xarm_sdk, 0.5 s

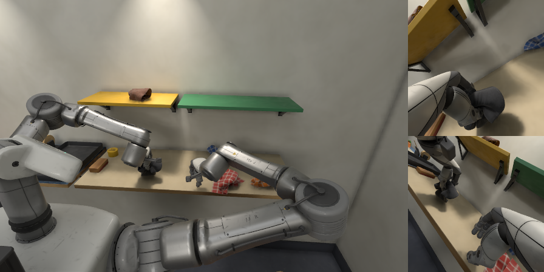R 502 -294 68, 29 11 -95, 89 35 31, 38, tips 14 24 134, 25 78 136, 6 78 135, -11 79 131. L 582 -61 76, 34 6 -94, -92 -18 -34, 10, tips 16 -37 134, 25 -63 135, 7 -65 136, -11 -59 132. Base. Camera -238 -360 622, 91 4 -42, 5 -100 2
right.set_servo_cartesian([502.1, -293.5, 68.2, 162.1, 0.3, 111.4])
right.set_gripper_position(311)
right.move_thumb(14.1, 23.6, 134.2)
right.move_index(25.0, 77.6, 135.7)
right.move_middle(6.1, 77.7, 135.0)
right.move_ring(-11.3, 78.5, 131.3)
left.set_servo_cartesian([581.7, -60.6, 75.9, -159.9, -0.4, -79.4])
left.set_gripper_position(86)
left.move_thumb(16.4, -37.2, 133.8)
left.move_index(25.3, -63.3, 135.5)
left.move_middle(6.9, -64.6, 135.5)
left.move_ring(-11.2, -59.3, 131.8)
base.move(0.0, 0.0, 0.0)

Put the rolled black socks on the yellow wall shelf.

right.set_servo_cartesian([502.1, -293.4, 68.2, 162.1, 0.4, 111.4])
right.set_gripper_position(310)
right.move_thumb(14.5, 24.3, 134.5)
right.move_index(25.2, 77.9, 135.4)
right.move_middle(6.1, 78.1, 135.0)
left.set_servo_cartesian([560.5, -20.9, 130.8, -163.4, -0.3, -81.6])
left.set_gripper_position(0)
left.move_thumb(17.3, -47.9, 130.9)
left.move_index(24.1, -56.2, 133.4)
left.move_middle(6.5, -58.8, 133.3)
base.move(-0.2, 0.0, 0.0)
